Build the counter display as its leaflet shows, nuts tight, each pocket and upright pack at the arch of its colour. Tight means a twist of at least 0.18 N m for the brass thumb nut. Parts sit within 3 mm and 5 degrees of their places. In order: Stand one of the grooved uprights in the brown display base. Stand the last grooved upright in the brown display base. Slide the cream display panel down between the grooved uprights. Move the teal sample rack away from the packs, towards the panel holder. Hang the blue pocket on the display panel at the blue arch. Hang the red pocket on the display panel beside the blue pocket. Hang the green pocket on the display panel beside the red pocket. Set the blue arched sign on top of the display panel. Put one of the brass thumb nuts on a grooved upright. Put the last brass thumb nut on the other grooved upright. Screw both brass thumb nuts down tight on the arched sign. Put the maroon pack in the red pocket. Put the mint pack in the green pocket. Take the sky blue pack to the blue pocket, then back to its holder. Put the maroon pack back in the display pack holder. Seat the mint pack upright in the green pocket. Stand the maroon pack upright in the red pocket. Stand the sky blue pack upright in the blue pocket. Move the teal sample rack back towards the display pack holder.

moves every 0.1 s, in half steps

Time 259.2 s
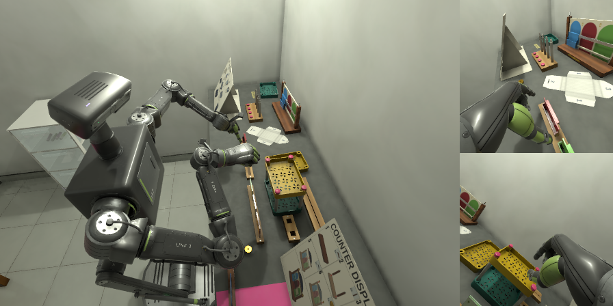C544 R513666402551584518579446530013t515527625i515567626m507543574r490540566l479539559e486672319 L498713501540592503509500400062t515506625i515401626m507457574r490460566l478461560e418639504

L499498499500498500500
hold
hold
L504508498
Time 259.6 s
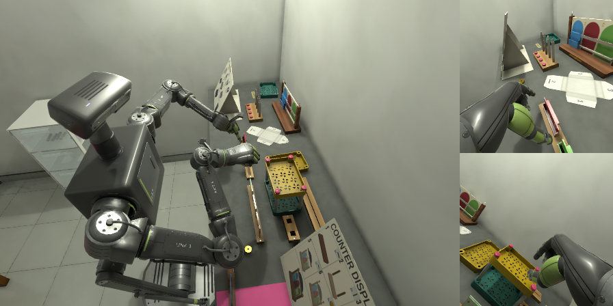C544 R513666402551584518579446530013t515527625i515567626m507543574r490540566l479539559e486672319 L498713501540592504510500400062t515506625i515401626m507457574r490460566l478461560e419639504

L510522498
L514532500e530502495
L514532500e528506494
L511524500e522510494
